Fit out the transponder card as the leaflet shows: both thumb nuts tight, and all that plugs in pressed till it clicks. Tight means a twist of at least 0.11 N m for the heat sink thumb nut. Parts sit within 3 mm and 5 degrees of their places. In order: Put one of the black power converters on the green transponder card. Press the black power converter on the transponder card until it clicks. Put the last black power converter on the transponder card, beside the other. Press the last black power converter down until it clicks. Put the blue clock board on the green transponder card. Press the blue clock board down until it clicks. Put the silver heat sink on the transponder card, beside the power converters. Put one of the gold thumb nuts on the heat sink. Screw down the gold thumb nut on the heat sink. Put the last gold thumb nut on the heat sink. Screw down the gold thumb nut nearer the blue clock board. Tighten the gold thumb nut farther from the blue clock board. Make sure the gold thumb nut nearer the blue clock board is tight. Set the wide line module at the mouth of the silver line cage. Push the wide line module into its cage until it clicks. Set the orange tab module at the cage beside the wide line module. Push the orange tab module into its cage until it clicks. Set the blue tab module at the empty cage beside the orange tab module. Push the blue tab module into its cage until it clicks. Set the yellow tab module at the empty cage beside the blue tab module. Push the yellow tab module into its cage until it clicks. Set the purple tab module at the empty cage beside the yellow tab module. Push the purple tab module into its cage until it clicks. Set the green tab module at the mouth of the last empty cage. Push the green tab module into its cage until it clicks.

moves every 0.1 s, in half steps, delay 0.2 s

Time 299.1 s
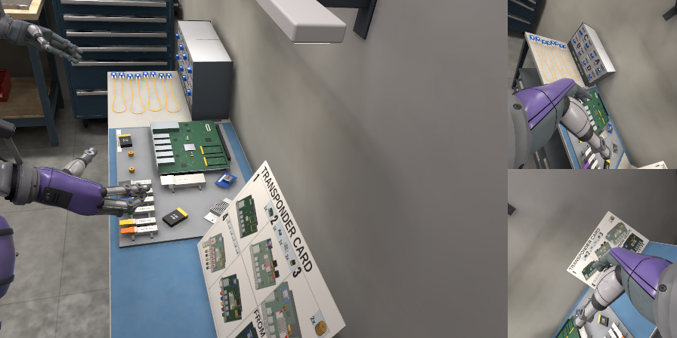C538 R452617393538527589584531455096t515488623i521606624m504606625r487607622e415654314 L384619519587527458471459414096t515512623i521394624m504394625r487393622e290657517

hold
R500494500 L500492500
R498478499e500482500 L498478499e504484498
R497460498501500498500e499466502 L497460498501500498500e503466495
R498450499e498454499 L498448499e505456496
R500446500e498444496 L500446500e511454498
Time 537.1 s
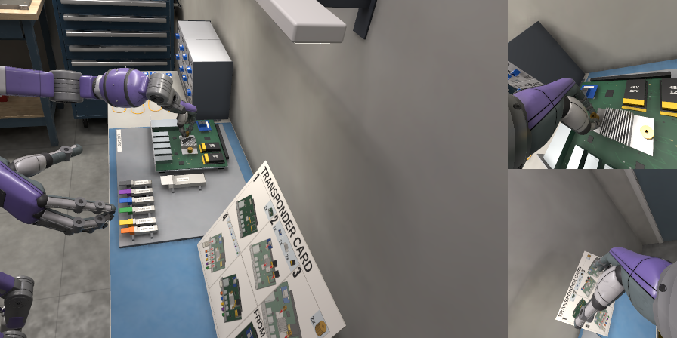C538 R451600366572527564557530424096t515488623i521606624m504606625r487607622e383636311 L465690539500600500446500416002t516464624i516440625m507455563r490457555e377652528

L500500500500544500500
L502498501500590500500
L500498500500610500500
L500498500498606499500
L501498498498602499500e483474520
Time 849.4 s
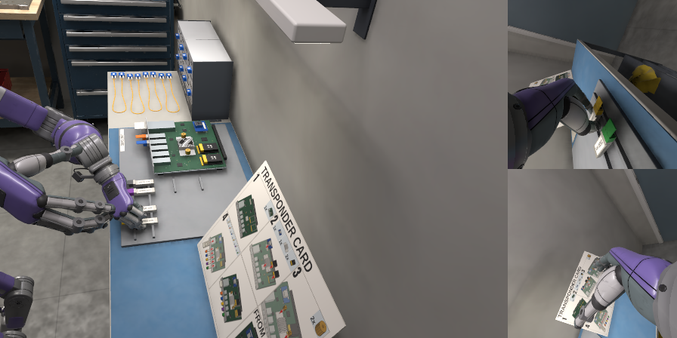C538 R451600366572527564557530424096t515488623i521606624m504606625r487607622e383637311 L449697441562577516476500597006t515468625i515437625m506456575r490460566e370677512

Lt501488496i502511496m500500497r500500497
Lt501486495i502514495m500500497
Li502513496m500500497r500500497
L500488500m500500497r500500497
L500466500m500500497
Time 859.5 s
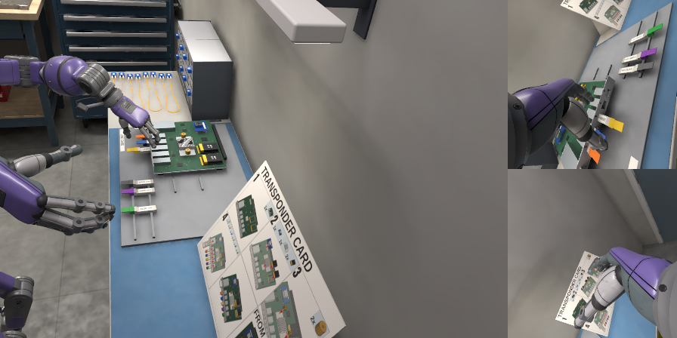C538 R451600366572527564557530424096t515488623i521606624m504606625r487607622e383636311 L433684515513597520404508527085t515503625i524403626m506403625r490460567e339653546

L493500500477450498500
L493504500481454496500
L496508499483462496500
L497512500486470495500
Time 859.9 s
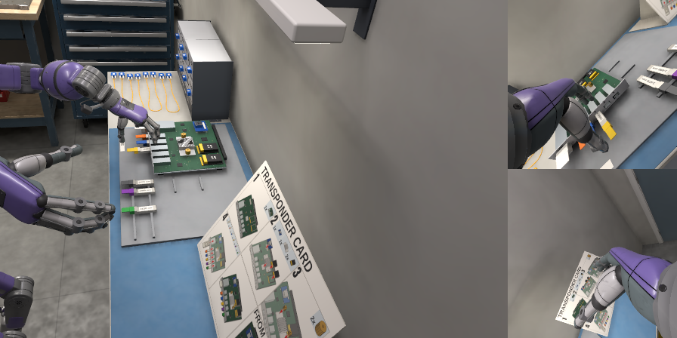C538 R451600366572527564557530424096t515488623i521606624m504606625r487607622e383636311 L431684514509599507401510486086t515504625i524403625m506403625r490460566e339658544

L499520502494484498500
L498528499
L501526498500500500500
L500518500
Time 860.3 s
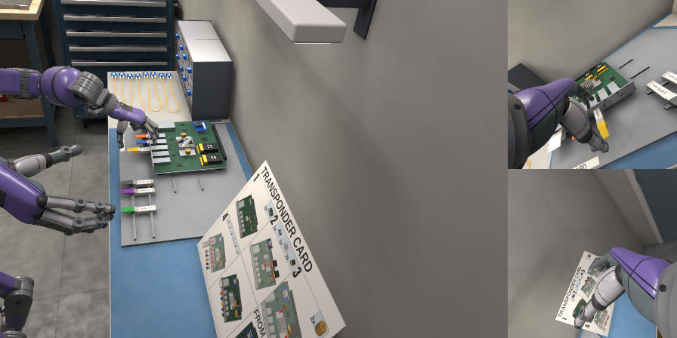C538 R451600366572527564557530424096t515488623i521606624m504606625r487607622e383637311 L431688514510599502405511472086t515504625i524403625m506403625r490460566e338661542

hold
hold
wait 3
L501502498502500497500t500495500i500506500m500506500
L501504498t500490500i500512500m500511500
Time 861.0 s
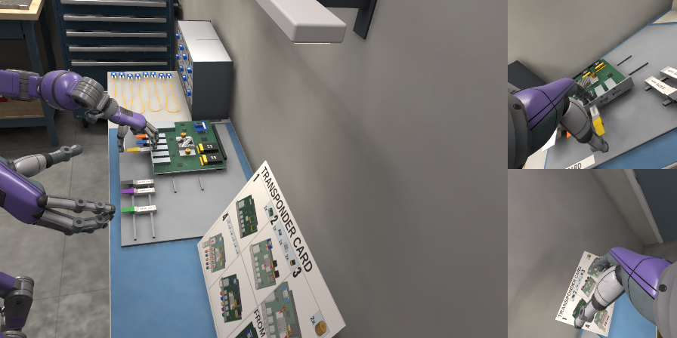C538 R451600366572527564557530424096t515488623i521606624m504606625r487607622e383637311 L431690514511599502405511472086t515504625i524403625m506403625r490460566e337662542

L501504498501502498500t500489500i500512500m500512500
Lt500490500i500512500m500512500
L500502500500500500500t500495500i500503500m500502500r500500499
Lt502473498i499513500m500511498r500500497
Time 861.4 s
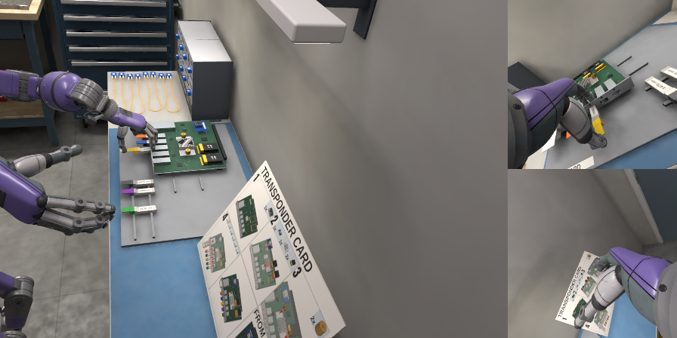C538 R451600366572527564557530424096t515488623i521606624m504606625r487607622e383637311 L431691514513599504405513473070t515496625i524412625m506411625r490460566e337663542

L500502500t504450489i498524498m499522495
L503500500499500502500t506436477i497535494m499532491r500500497
L503498500t505443477i497535493m499532491r500500497
L504498501t506439472i497540490m499536489r500500497
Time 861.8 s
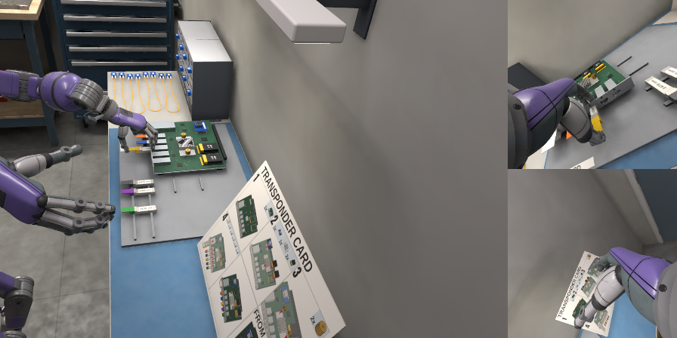C538 R451600366572527564557530424096t515488623i521606624m504606625r487607622e383637311 L431691514513599504405513473060t515488625i524414626m506413624r490460564e337663541

L504498501499500504500i497539490r500500497
Lt506442474i497536491m499533490r500500497
L502500501t500497499i500506500m500506501r500500506
Lt500497499m500506501r500501506
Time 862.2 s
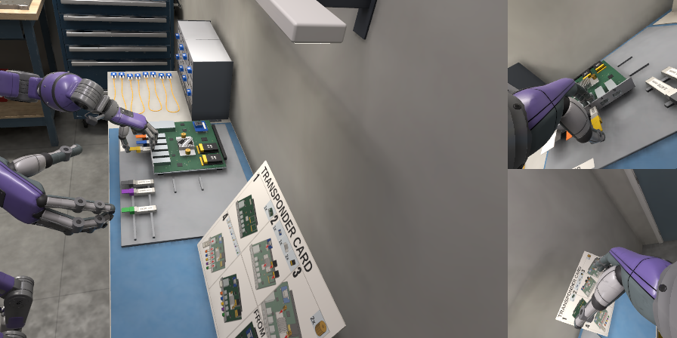C538 R451600366572527564557530424096t515488623i521606624m504606625r487607622e383636311 L432691514512599504405513473057t515488625i524417625m506417625r490460560e338663541

Lt500495499i500506500m500506501r500500506
Li500508499m500507500
L498502499t500491500m500508500
L498502499499500502500t500490499i499509499
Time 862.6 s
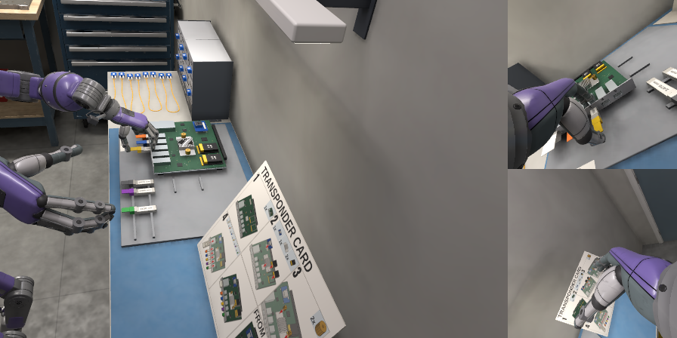C538 R451600366572527564557530424096t515488623i521606624m504606625r487607622e383637311 L433690514512599504405513473059t515491624i524417626m506418626r490460566e338663541

Lt500488499m499509499
Lt500487499i499509499
Lt500486499i499510499m500510499
Lt501485499i499511499
Lt501484499m500511498
Lt501483499i499512499
Lt501482499m499512498
Lt501480499i499513499
Lt501479498m500513498
Lt501478498i499514499
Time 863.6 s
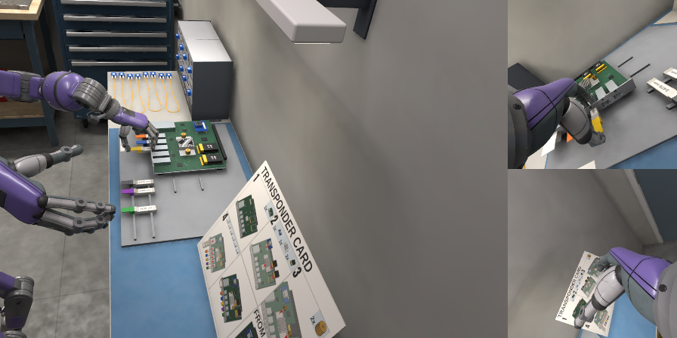C538 R451600366572527564557530424096t515488623i521606624m504606625r487607622e383637311 L433690514512599504405513473057t515491625i524418626m506418626r490460566e339663541

Lt501477497m500514497
Lt501476497i499515498
Lm499515497
Lt502475497i498516498
Lt502474496m499516496
Lt502473496i498517497
Lt502472495i499517497m500517496
Lt502472495
Lt502479498i499509499m500509498
Lt501487499i499502500m500502499
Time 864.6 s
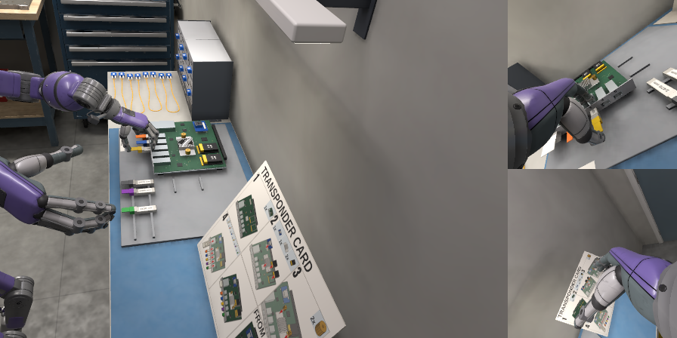C538 R451600366572527564557530424096t515488623i521606624m504606625r487607622e383637311 L433690514512599504405512473054t515488624i524419626m506419625r490460566e339663541

Lt501489500i499500500m500500499
L497502500499500504500t501492500i499500500m500499499
Lt501495500i499499500m500499499
L500502500499500502500t501498500i499499500m500499500
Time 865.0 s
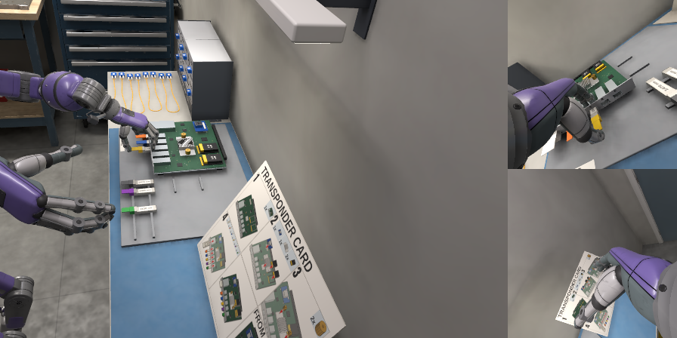C538 R451600366572527564557530424096t515488623i521606624m504606625r487607622e383637311 L432690514511599503404511473056t515486625i523415626m507415625r490460566e339663541

Lt501500500i500498500m499498500
Lt501502500i500497500m499497500
Lt500504500i500497500m500496500
L502500501t500506499i500497500
Lt499509500i501497500m500496501
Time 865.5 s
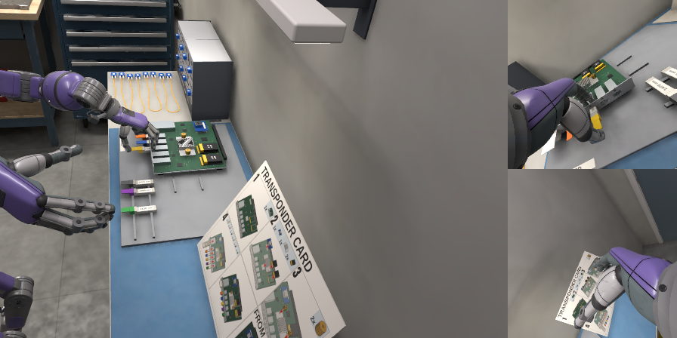C538 R451600366572527564557530424096t515488623i521606624m504606625r487607622e383637311 L432690514510599503404511473060t516487625i523413626m506413624r490460566e339663541

Lt499508500m500497501
hold
Li500499500
hold
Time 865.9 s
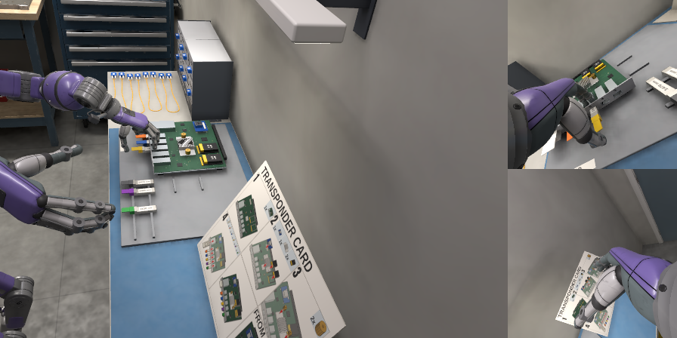C538 R451600366572527564557530424096t515488623i521606624m504606625r487607622e383637311 L432690514510599503404510473073t515497625i524409626m506409625r490460566e339663541

Lt500497500i500505500m500505500
L498502499t501491500i500510500m500511500
L498502499501500498500t500490500i500511500m500512500
Lt500491500i500504500m500506500
Lt500499500m500502500
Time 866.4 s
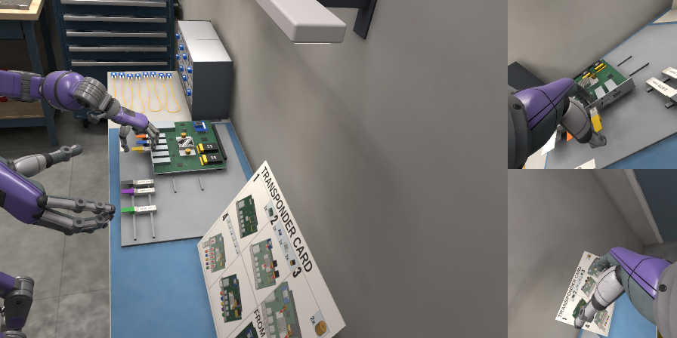C538 R451600366572527564557530424096t515488623i521606624m504606625r487607622e383636311 L432690514511599503404511473060t515491625i524416626m506415625r490460566e339663541

Lt501481497i499511499m500511498r500500498
Lt504458488i498524496m500523494r500500497
Lt507442474i497534492m499532489r500500497
Lt506446475m499532489r500500497
Lt499511501i500503500m500503500r500500502
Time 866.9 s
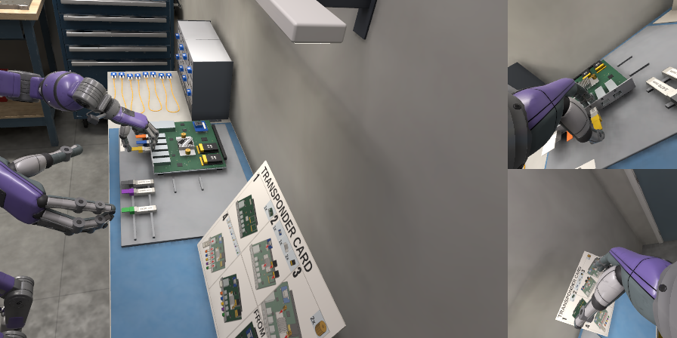C538 R451600366572527564557530424096t515488623i521606624m504606625r487607622e383637311 L432690514511599504405512473047t515480624i524418625m507418625r490460564e339663541

Lt498525504m500501501r500500503
Lt498530504
L492506497t498530503m500503500
Lt500507500i500505499
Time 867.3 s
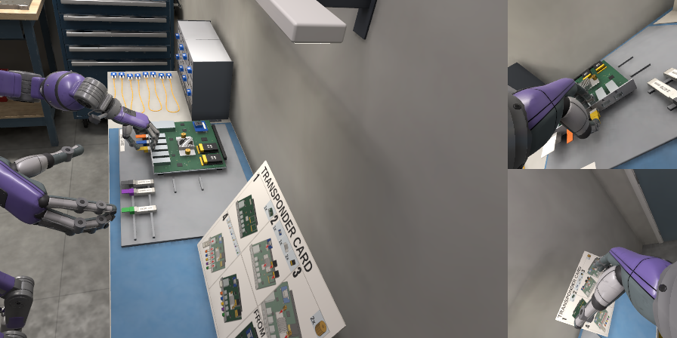C538 R451600366572527564557530424096t515488623i521606624m504606625r487607622e383637311 L433690514511599503405512473042t515476623i524419626m506419626r490460565e339663541

Lt500495500i500506500m500506499
Lt501491500i500507500m500507499
Lm500507499
Li499508499m500508499
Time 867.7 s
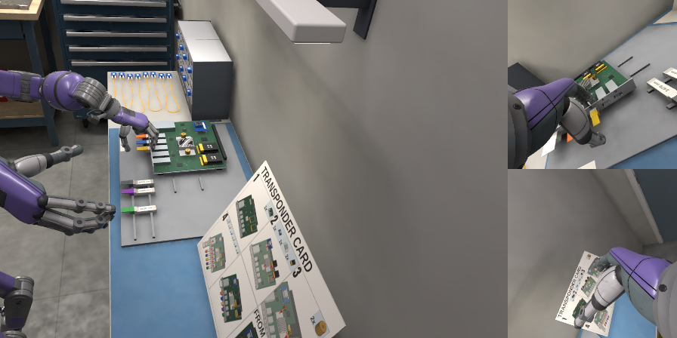C538 R451600366572527564557530424096t515488623i521606624m504606625r487607622e383637311 L433690514511599504405512473056t515489624i524418625m506418626r490460566e339663541

L498504499500500500500t500501500i499505499m500505499
L506506502500500497500t500502500e499498502
L510506503501500496500
hold
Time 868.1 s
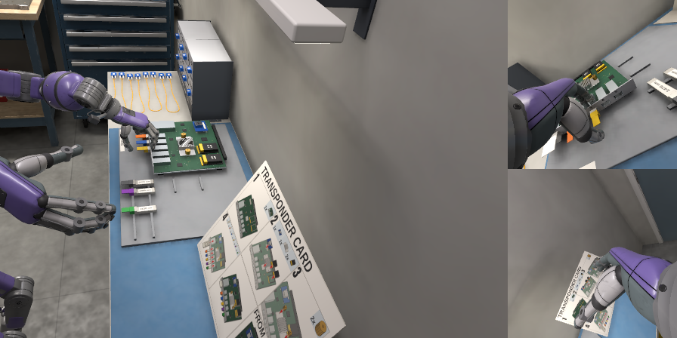C538 R451600366572527564557530424096t515488623i521606624m504606625r487607622e383637311 L433690515512599504405513473051t515486624i524420625m506420625r490460566e339663541

Li500499500
Li500497501m500498501
Li500496501m500497501
Lm500496501
Lm500495501
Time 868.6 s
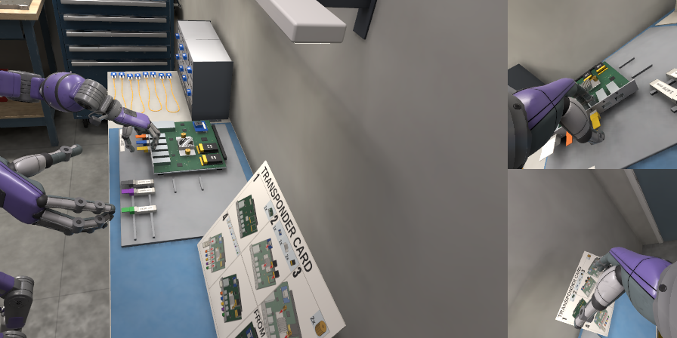C538 R451600366572527564557530424096t515488623i521606624m504606625r487607622e383637311 L434691515514599504405515473051t515487624i523420626m506423624r490460566e339663541

hold
Lm500495501
L502504501500500500500t500494500i500505500m500504501
L500504503501502496500t500489500i500510500m500511501
L499504502501502496500t500488500i500512500m500512500
L497506500500500497500t500495499i500503499m500504499
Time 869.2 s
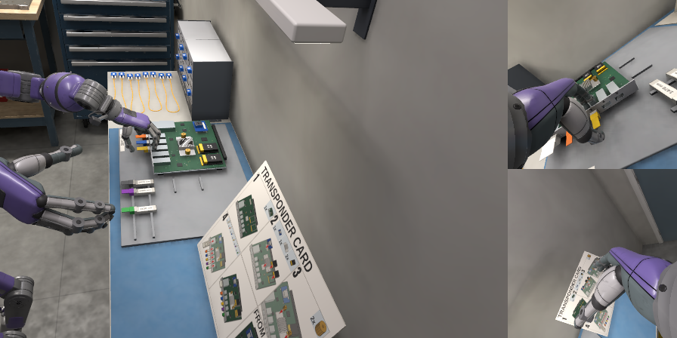C538 R451600366572527564557530424096t515488623i521606624m504606625r487607622e383636311 L435690515515599504405516473048t515485624i523422626m506421625r490460566e338663541

Lt502477494i499510497m499509496r500500498
Lt505456482i498522493m499519492r500500497
L500504500t508443467i497532488m499529487r500500497
Lr500500497
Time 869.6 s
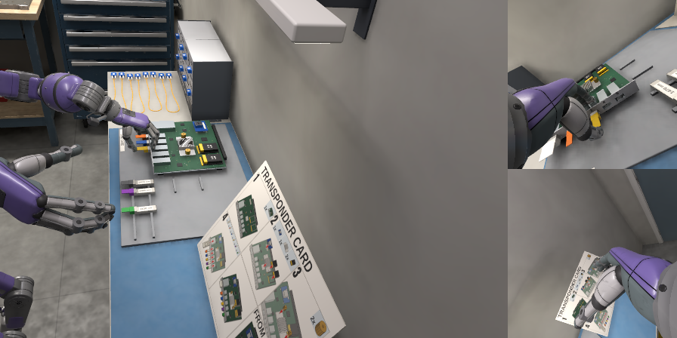C538 R451600366572527564557530424096t515488623i521606624m504606625r487607622e383637311 L434691515518598505405518473038t515479624i524426625m506426625r490460565e337663541

Lt508444466i495535487m498531486r500500497
Lr500500497
Lr500500497
Lt499496500i489505500m500506501r500500505
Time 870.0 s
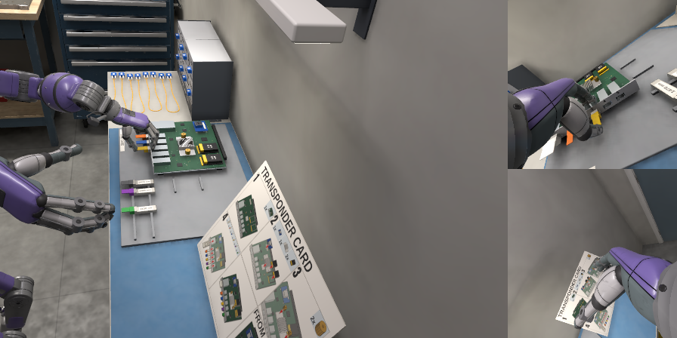C538 R451600367572527564557530424096t515488623i521606624m504606625r487607622e383637311 L434691515517598504405518473035t516477624i532427625m507427624r490460561e337663541

Lt500494500i487506500m501506501
Lt500499500i488503500m502502501
Lt501504499i494497499m501496500r500500502
Lt501504499i496496499m501494500r500500501
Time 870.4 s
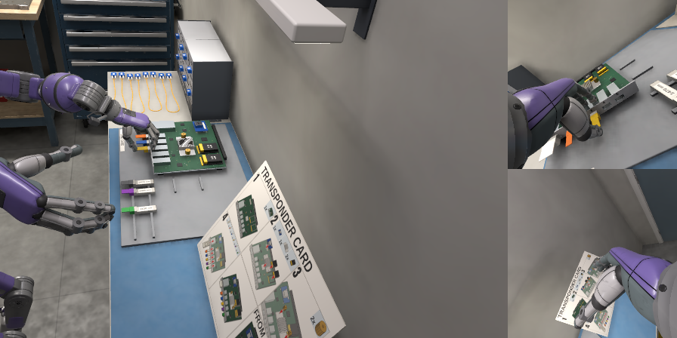C538 R451600366572527564557530424096t515488623i521606624m504606625r487607622e383637311 L435690515517598505405518473038t514481625i525427626m506427626r490460565e338663541

Li498496499m501494500
Lt500502500i501497500m501495500
Li501498500m500495500
Li501499500
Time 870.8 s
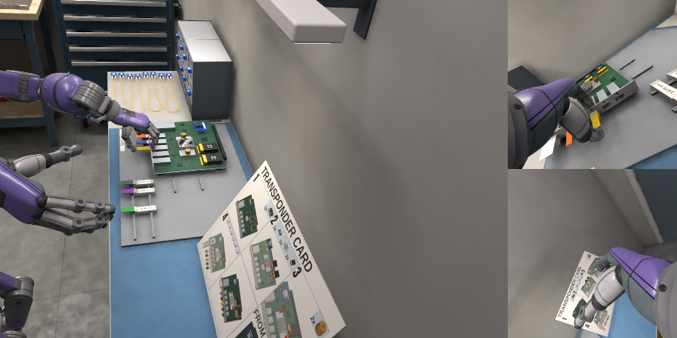C538 R451600366572527564557530424096t515488623i521606624m504606625r487607622e383637311 L434691515518598505405518473046t515484624i520423625m507423625r490460566e337663541

Li503500500
L500500500i502500500m500498501
L500494500i502500500m500499501
L502486501
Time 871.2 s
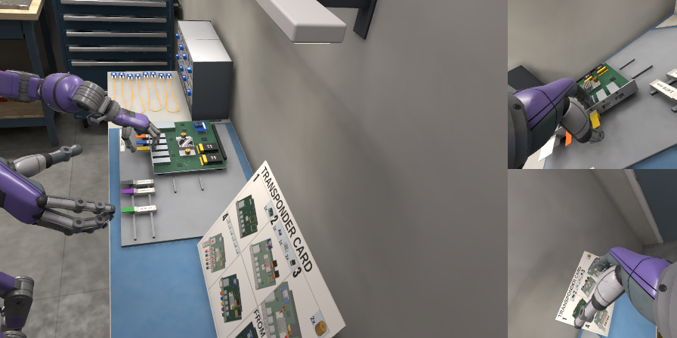C538 R451600366572527564557530424096t515488623i521606624m504606625r487607622e383637311 L434691515518598504405518473049t515485624i523422625m507420625r490460566e337663541

L502476501m500502500
L500472500
L500474500m500502499
L500482500m500501500
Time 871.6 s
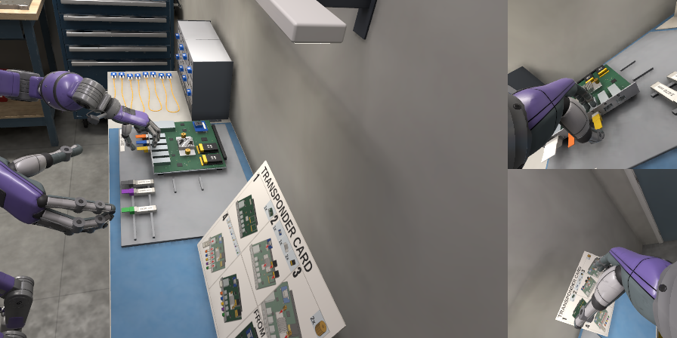C538 R451600366572527564557530424096t515488623i521606624m504606625r487607622e383636311 L435687515517598504405518473049t515485624i524422625m507420626r490460566e338662542

L500492500
hold
hold
hold
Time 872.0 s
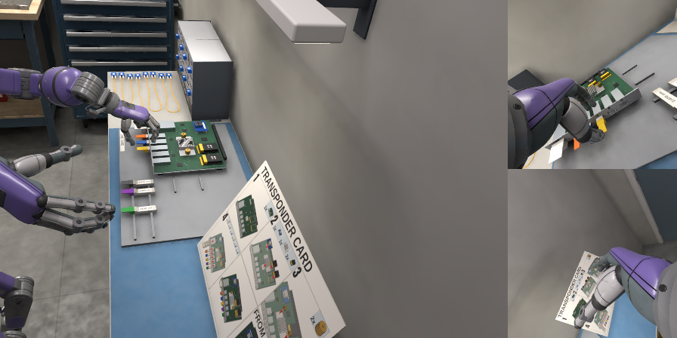C538 R451600366572527564557530424096t515488623i521606624m504606625r487607622e383636311 L434684515517598504405518473049t515485624i524422625m507421625r490460566e339661542

Lt500502501i499497501m499504498
Lt500510502i497488502m498517490
Lt500519500i494479500m499531472
Lt500523498i494478498m500528461
Lt500518497i494485497m502517462
Lt500510498
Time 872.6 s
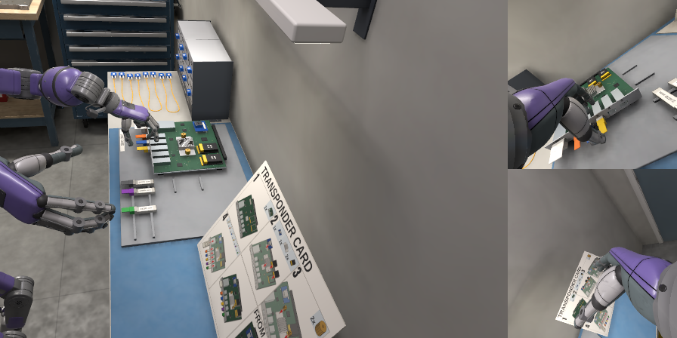C538 R451600366572527564557530424096t515488623i521606624m504606625r487607622e383637311 L435684515517598504405518473058t515499625i519405626m504447606r490460566e339661542

hold
Lm500500497
L500498500502500501500t500498501i500502501m500500498
L502490494505510503500t500492501i500507501
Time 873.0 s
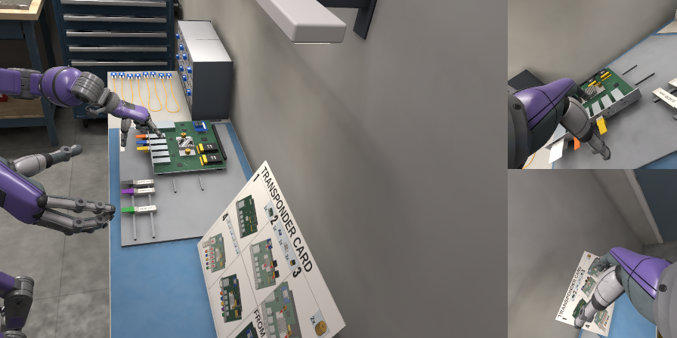C538 R451600366572527564557530424096t515488623i521606624m504606625r487607622e383637311 L435684515517598504405518473072t515513623i515395624m506457576r490460566e339661542

L504482483509522504500t500488501i500512501
L507480463515538506500t500486501i500512500
L510482441523552509500i500512500
L511488432527558507500i500512500
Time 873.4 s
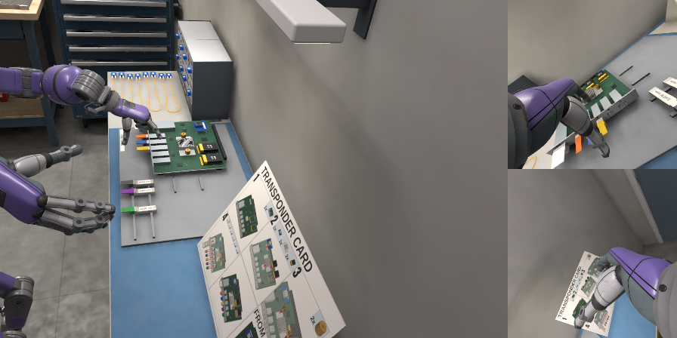C538 R451600366572527564557530424096t515488623i521606624m504606625r487607622e383636311 L435681512516598508402517485058t515504624i515406625m506457574r490460566e342659543

L512494428528560502500t500497498i500513500
L512498425528560498500t500492499i500512500
L509502425528560495500t500489500i500512500
L509504425526560494500t500488500i500512500
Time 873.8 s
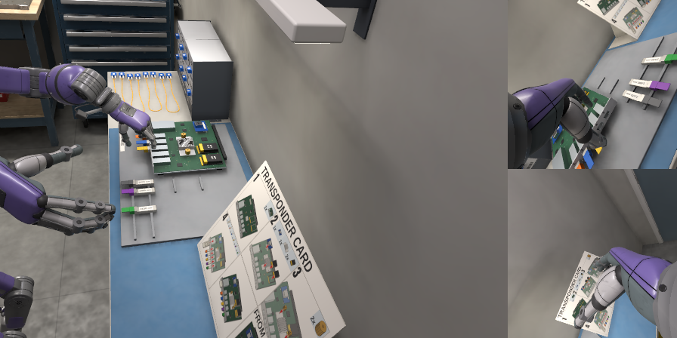C538 R451600366572527564557530424096t515488623i521606624m504606625r487607622e383636311 L437679498518596521406511531041t515495624i515421625m506457574r490460566e352659540

L508504430526560491500t500489500i500505500
L507508431524560487500t500490500i500505500
L506514436520558485500t500490500i500502500
L505522447518550486500t500499499i500505499
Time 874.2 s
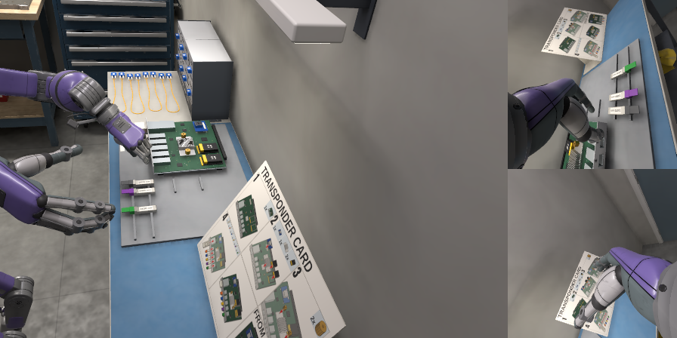C538 R451600366572527564557530424096t515488623i521606624m504606625r487607622e383636311 L440680482536589528430505571021t515481624i515432625m506457574r490460566e358659537

L505528459513544485500t500500499i500501500e500500500
L502532472510536485500t500499500
L500530486508528489500t501494500i501504499m500500499r500500499
L499524494506522492500t501489498i501510497m500500497r500500497
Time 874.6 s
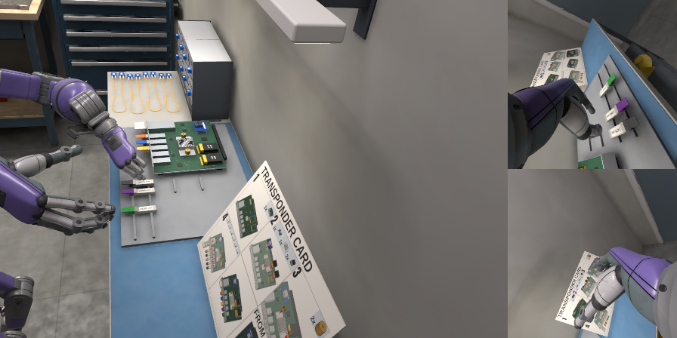C538 R451600366572527564557530424096t515488623i521606624m504606625r487607622e383637311 L442685471555581522460501592016t515477624i515435625m506457574r490460566e358660537

L500516500503514495500t500498500i500499500m500500501r500500501
Lt500499500i500499500m500500501r500500501
Lt499504502i499494502r500500502
Lt500499500i500501500
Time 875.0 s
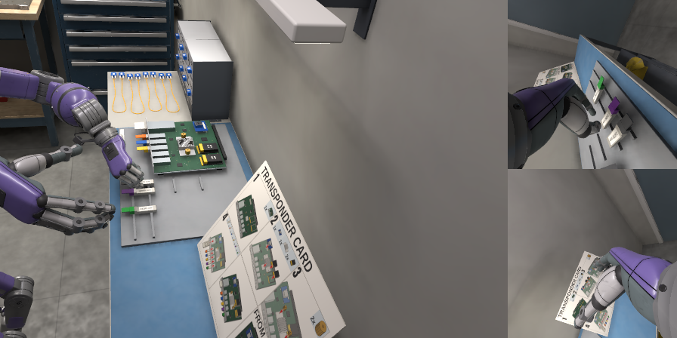C538 R451600366572527564557530424096t515488623i521606624m504606625r487607622e383637311 L442689470562577517474499597007t516469623i516439624m506457573r490460565e357660537

Lt500501501i499497501
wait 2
L498516499498502499500
L497530498498504499500
L496532499
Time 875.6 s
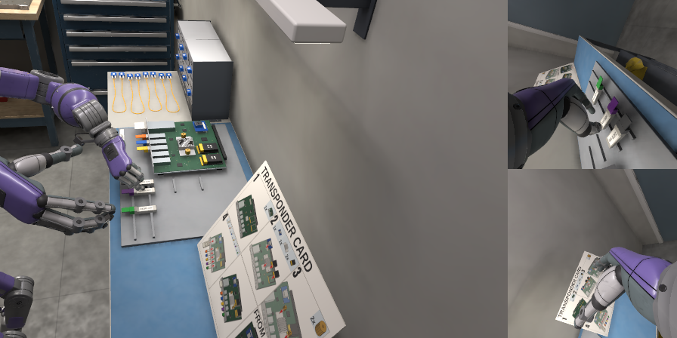C538 R451600366572527564557530424096t515488623i521606624m504606625r487607622e383636311 L442689470562577517474500597011t515472625i515435626m506457574r490460566e356660537

L500526500
L500522500
L500512500
L500506500
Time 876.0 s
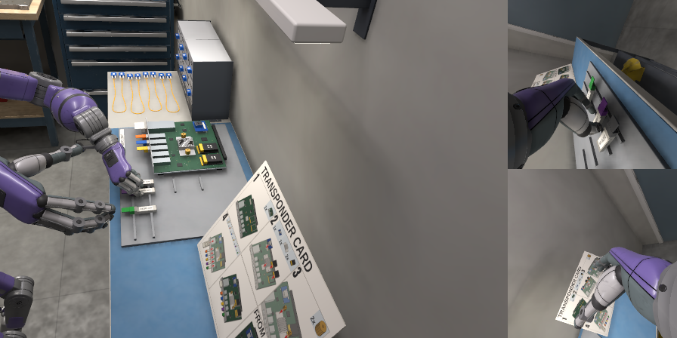C538 R451600366572527564557530424096t515488623i521606624m504606625r487607622e383637311 L441696469562577516475500597011t515472625i515435626m506457574r490460566e354663537

hold
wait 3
Lt500494500i500506500
hold
Lt500497499i500502499
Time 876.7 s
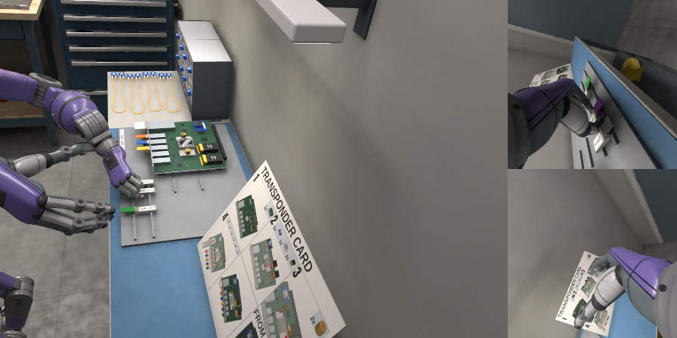C538 R451600366572527564557530424096t515488623i521606624m504606625r487607622e383637311 L441697469562577516475500597011t515472625i515435626m506457574r490460566e354663537

Lt501493498i501506498m500500499r500500499
Lt501488496i502511496m500500497r500500497
Lt501485495i502514495
L500488500m500500497r500500497
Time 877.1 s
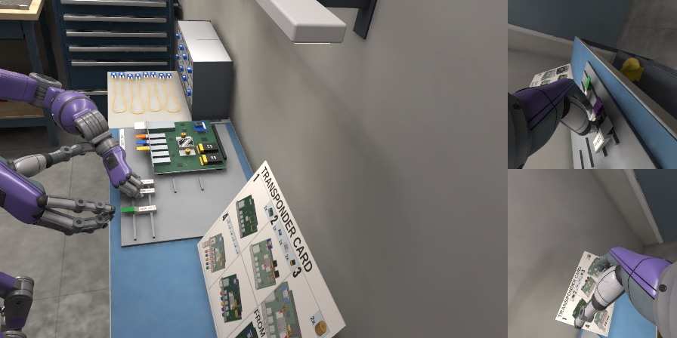C538 R451600366572527564557530424096t515488623i521606624m504606625r487607622e383637311 L441697469562577516475500597006t515468624i515438625m506457573r490460566e354663537

L500468500m500500497r500500497
L495448514m500500497
L486432537m500500497r500500497
L475438563
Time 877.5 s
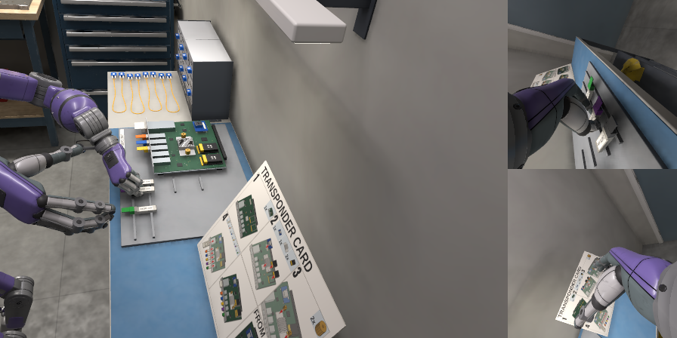C538 R451600366572527564557530424096t515488623i521606624m504606625r487607622e383637311 L441693470562577516475500597004t515467624i515439625m507456569r490460561e355660538

L464466585m500500497r500499497
L461488597500498500500
L460500601i502514496m500500497r500499498
L465514588
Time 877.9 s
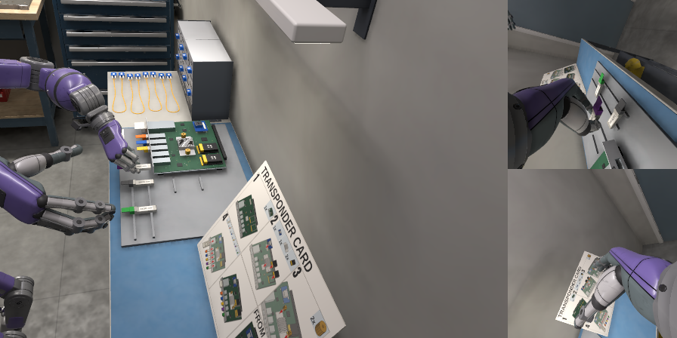C538 R451600366572526564557530424096t515488623i521606624m504606625r487607622e383637311 L435682485562576516475500597004t515467624i515439625m507456566r490459558e341648548

L471528572500498500500m500499498r500499499
L482540549
L495546521
L505540506
